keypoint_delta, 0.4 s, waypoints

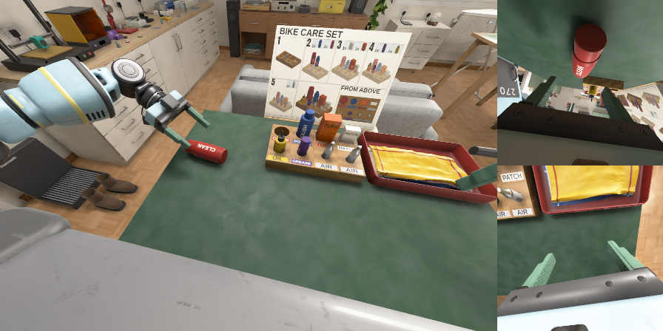R 436 247 149, 1 99 14, 100 0 -8, 99. L -154 327 374, 73 60 -32, 40 0 92, 86. Base. Head 12 52. Camera 418, 0 79 61, 100 0 0

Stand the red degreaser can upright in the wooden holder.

R500500500 L497513497503494508511495505 B500500500
